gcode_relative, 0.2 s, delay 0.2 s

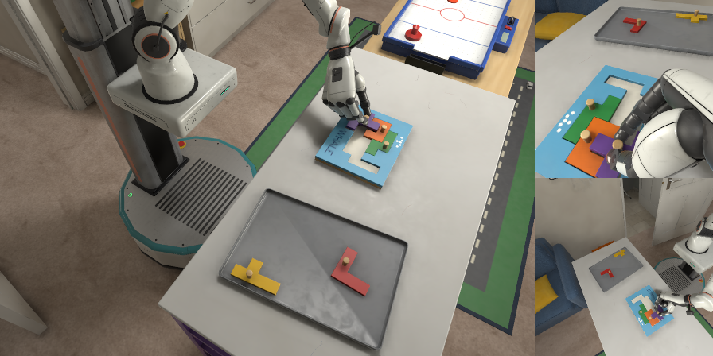R 609 254 56, 55 19 -82, 16 -98 -12, 2, tips 22 48 176, 23 80 179, 9 63 90, -14 61 80, -31 59 73. Base. Camera 784 -582 856, -31 49 -82, 85 53 0

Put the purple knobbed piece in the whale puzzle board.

G91 G1 X-0.1 Y0.3 Z-4.1 A0.0 B0.0 C0.0 S0.0
M100 (thumb) -0.4 -1.6 0.9
M100 (index) -0.5 1.0 0.5
M100 (middle) 0.0 -0.5 3.2
M100 (ring) 0.2 -1.2 3.3
M100 (little) 1.2 -1.1 3.0
